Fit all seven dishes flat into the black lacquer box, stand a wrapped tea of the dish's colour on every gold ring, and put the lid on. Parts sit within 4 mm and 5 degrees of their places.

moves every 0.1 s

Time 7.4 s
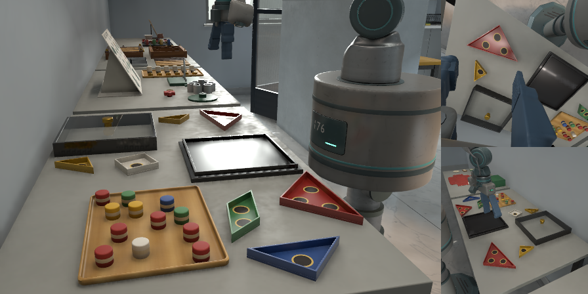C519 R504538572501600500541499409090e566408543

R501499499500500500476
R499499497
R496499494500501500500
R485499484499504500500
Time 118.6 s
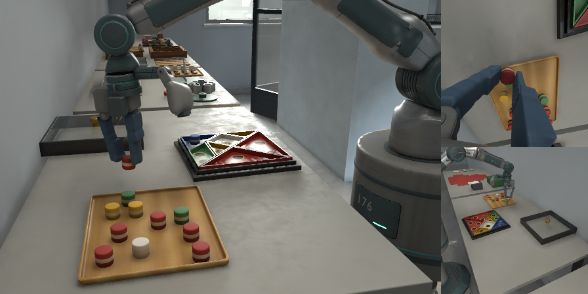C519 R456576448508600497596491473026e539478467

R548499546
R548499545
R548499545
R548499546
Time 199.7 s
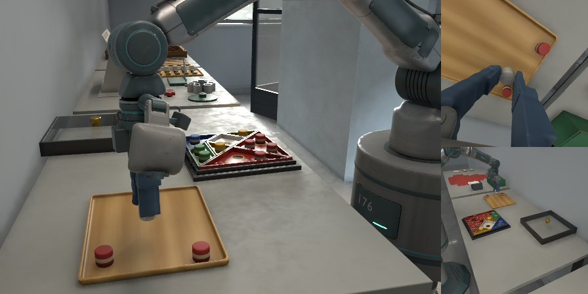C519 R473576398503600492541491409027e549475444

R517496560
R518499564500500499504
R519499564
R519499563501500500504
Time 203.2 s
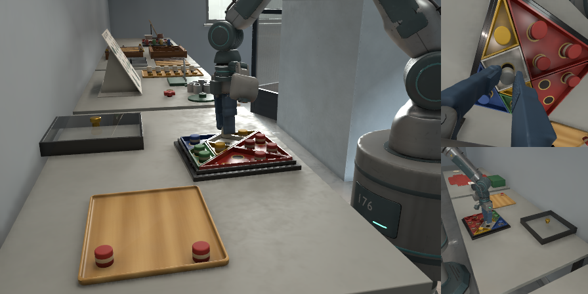C519 R505583520504600491541491409026e568452502

R501512499
R501511500
R501507500
R501503500
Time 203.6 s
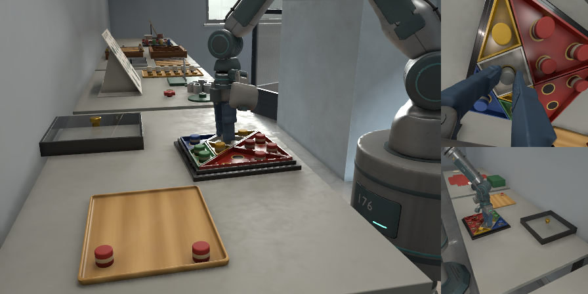C519 R505587520504600491541491409026e565454503

R502500499
hold
hold
hold
R501499500500500500510
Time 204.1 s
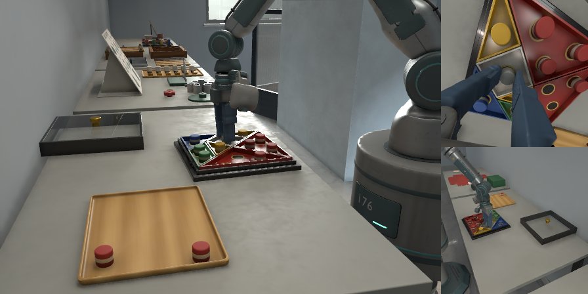C519 R506587519504600491541491409026e565454503

R501499500500500500506
hold
hold
hold
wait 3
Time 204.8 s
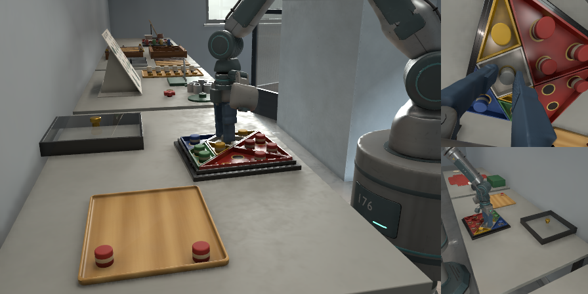C519 R505588519504600491541491409032e565454503

R501491499
R501483498
R501477492
R500478483
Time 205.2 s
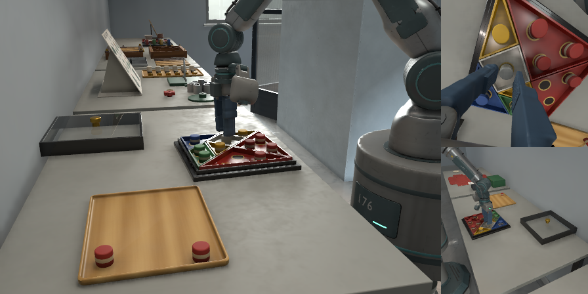C519 R505582518503600491541491409032e568451501

R498485465
R496494448500500500503
R494498437
R494498433
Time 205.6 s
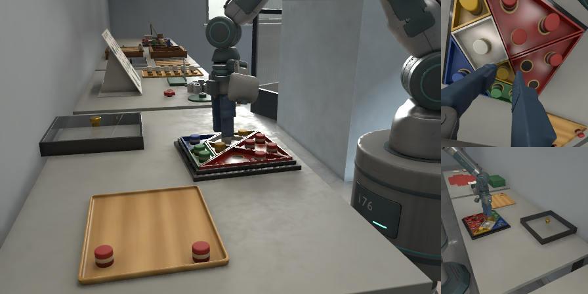C519 R504578499504600492541491409035e570449491

R494499431
R494499430
R494499430
R495498431
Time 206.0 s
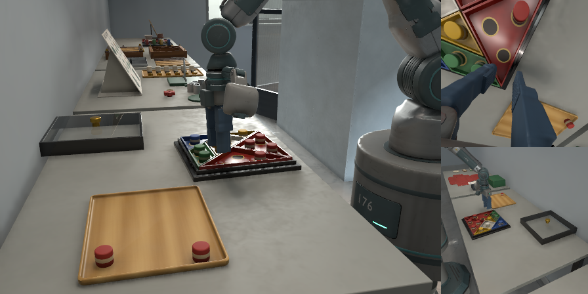C519 R501578469504600493541492409035e569449479

R494498431
R494499431
R494500430
R494499430
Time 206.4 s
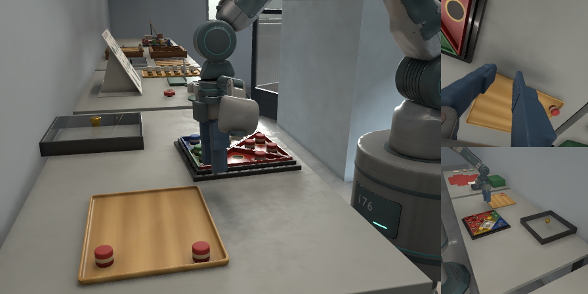C519 R499578440504600493541492409035e566452466

R494499431
R493499431
R493498431
R494498432
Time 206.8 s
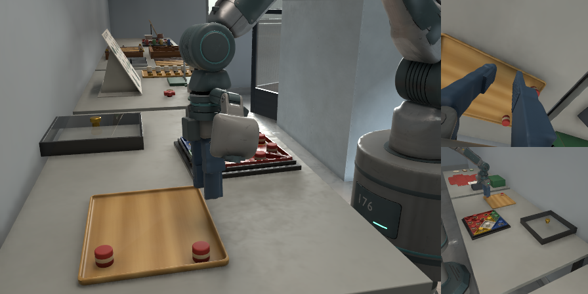C519 R497578411504600493541492409035e563458452

R494499436
R494500443
R496503460
R498506479
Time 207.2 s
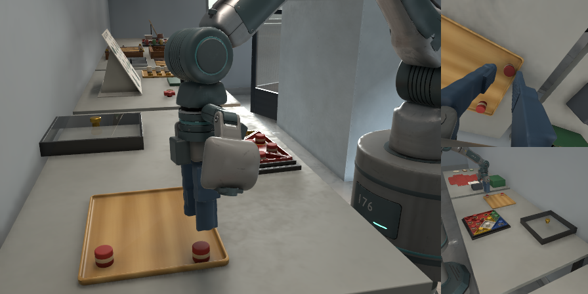C519 R495579387504600493541492409035e560467439

R499509493
R499510499
R500508501499500500500
hold
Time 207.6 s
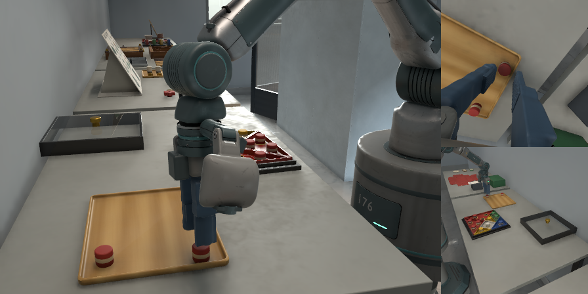C519 R495583385504600492541491409035e559469438

hold
hold
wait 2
R500498502
hold
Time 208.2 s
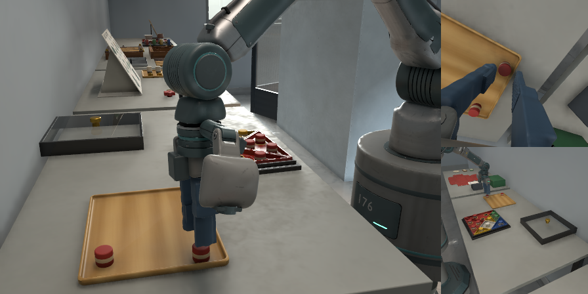C519 R495583385504600492541491409035e559469438

hold
R501499501
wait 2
R501502502
R501507503
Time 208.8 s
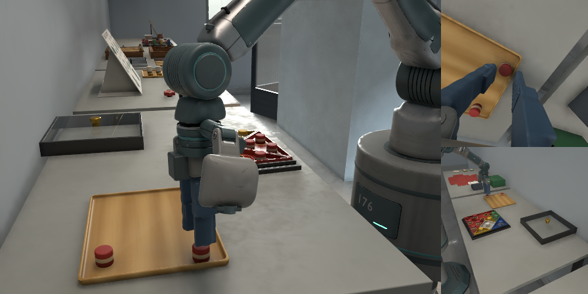C519 R495584385504600492541491409035e559469438

R501511503
R501513502
R501511501
R501508501
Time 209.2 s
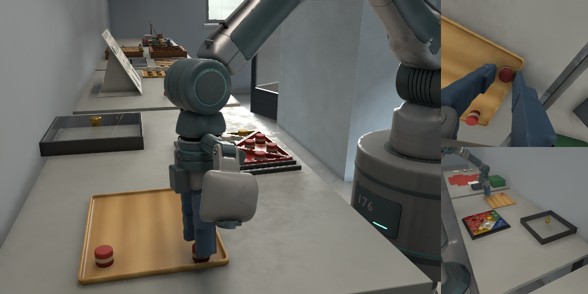C519 R495589386504600492541491409035e557471437

R500504501
hold
R501499501
R501499501500500500486
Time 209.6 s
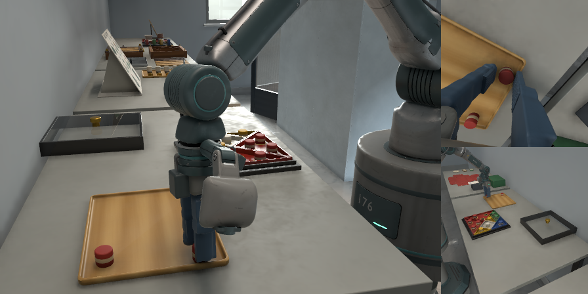C519 R495591386504600492541491409035e557472437

hold
hold
hold
hold
R501499501500500500494
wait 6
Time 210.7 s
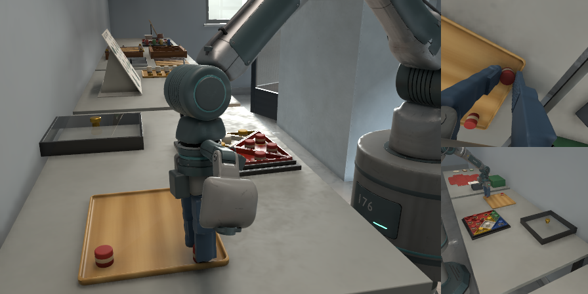C519 R495591386504600492541491409026e557472437

R501493501
R502486501
R502472504
R502463510
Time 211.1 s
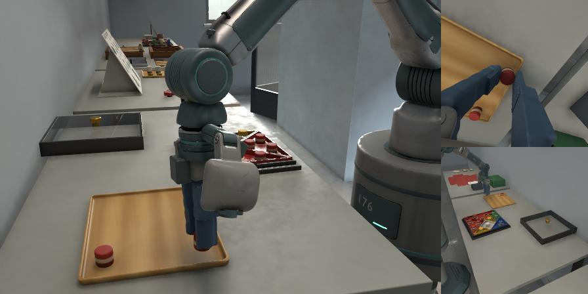C519 R495583387504600492541491409026e559469438

R503468525
R505480541
R507491555
R509496562
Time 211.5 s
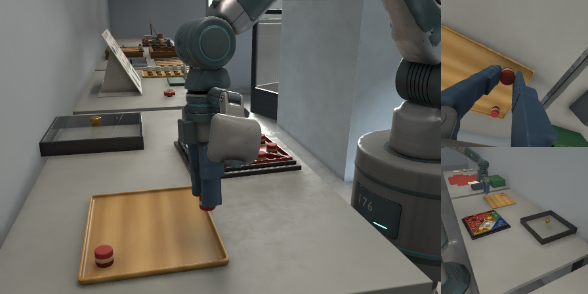C519 R497576402504600492541491409026e563459448

R510499565
R509499565
R509499565
R509499566
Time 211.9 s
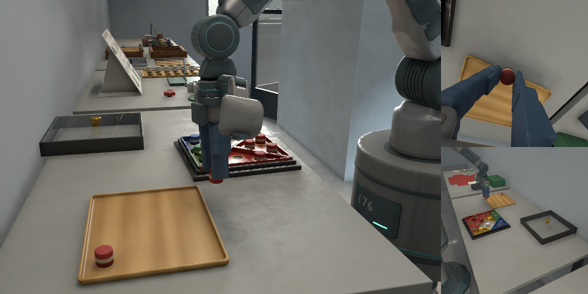C519 R501576433504600491541490409026e568452462

R510499566
R509499566
R509499565
R509500564
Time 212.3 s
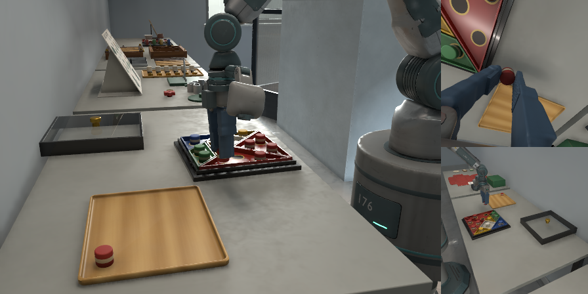C519 R504576461504599491541490409026e571448474

R508500559
R507499551
R505500534
R503503518
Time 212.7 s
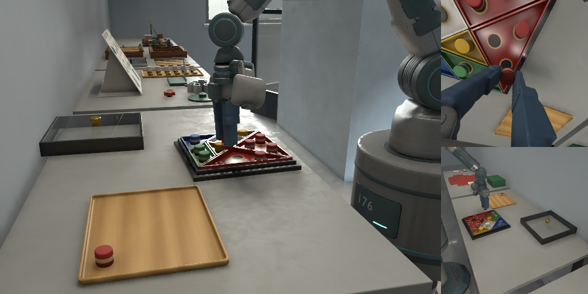C519 R506576479504600491541490409026e573446483

R501507506
R501509501
hold
R501501499
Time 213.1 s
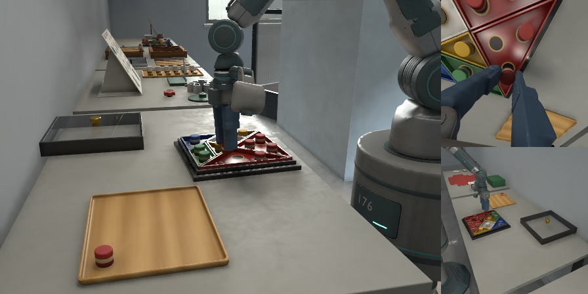C519 R506579480504600492541491409026e571448484

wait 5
R501498499
hold
hold
R501499499
hold
R501501499
R502503499
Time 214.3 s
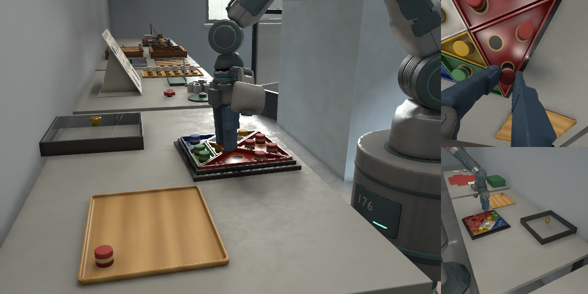C519 R506579480504600492541491409026e571448483

R502507499
R501511499
R501513499
R501512499
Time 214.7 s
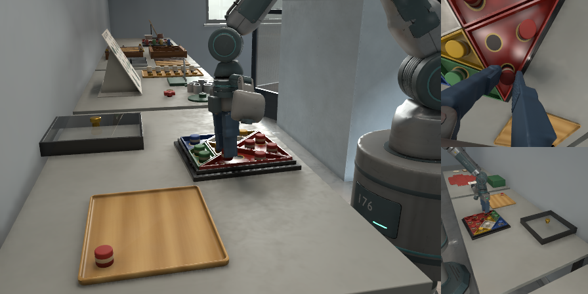C519 R506584479504600492541491409026e568450483

R502509500
R501505500
R501501500
hold
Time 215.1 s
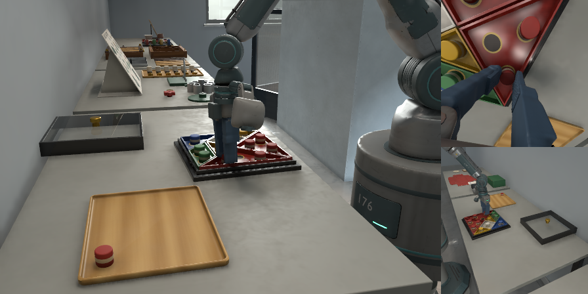C519 R506587479504600492541491409026e566451483

hold
R501499499500500500510
R501499499500500500505
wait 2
R502499500
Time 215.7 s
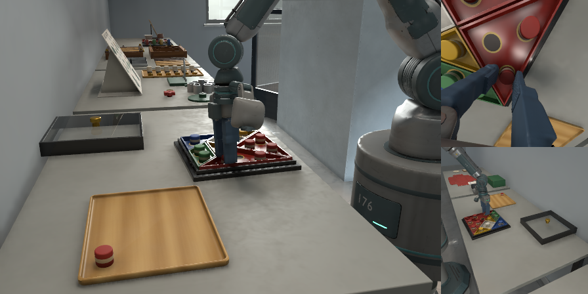C519 R506587479504600492541491409031e566451483

hold
hold
hold
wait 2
R501492499
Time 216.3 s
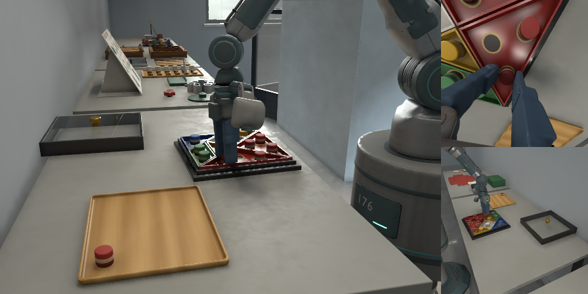C519 R506587479504600492541491409031e566451483

R501485498
R499479494500501501500
R495477488500502500500
R487484474500505500500
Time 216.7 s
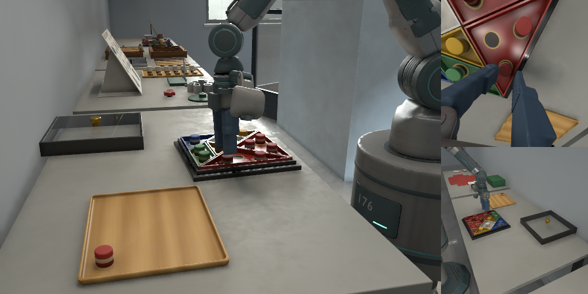C519 R505580477504600492540491409031e570448482

R478493460500507500504
R473499449500509500500
R471499444500510500500
R470498443499510501500
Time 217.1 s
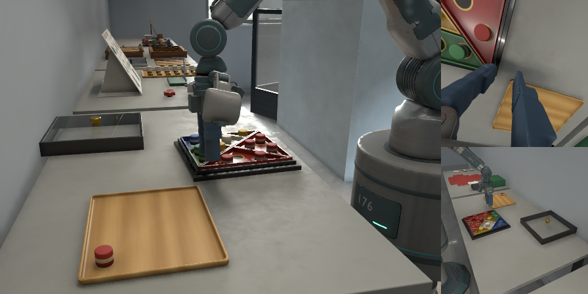C519 R494579457503600492528492404035e564452473

R470498443499510501500
R469499443499510501500
R469499442499510501500
R469499443499511501500
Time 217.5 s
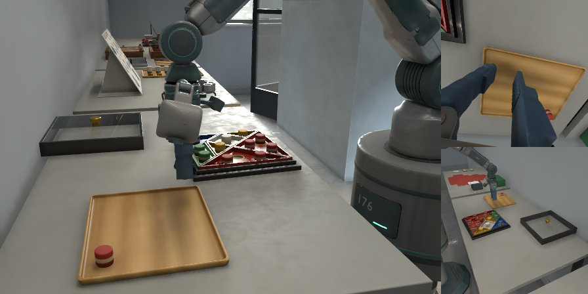C519 R481579432502600492513492401035e556461462

R469499443499511501500
R469499443499510501500
R469499443499510501500
R469498443499510501500
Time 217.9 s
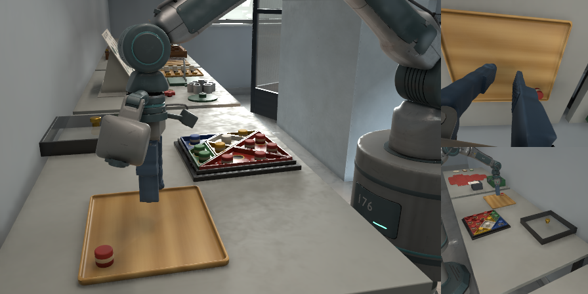C519 R468578408500600492497492400035e547474449

R470499444499510501500
R472499449499509501500
R476500457499508501500
R484503472499505501500
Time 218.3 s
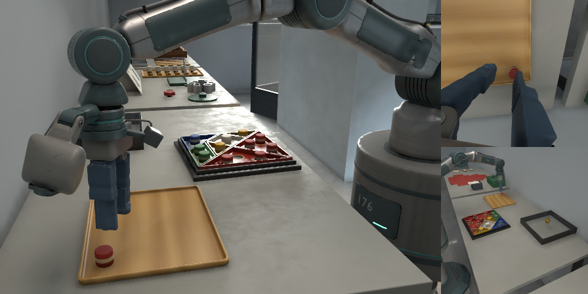C519 R457579386499600492484492402035e539496436

R492507487499503501500
R497509497
R500510500
R501507501
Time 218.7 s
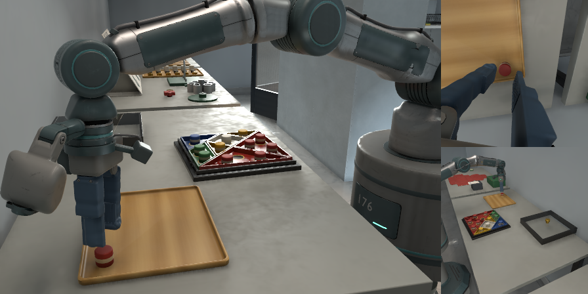C519 R454583382498600492481492402035e537504434

hold
hold
hold
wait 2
R502499502
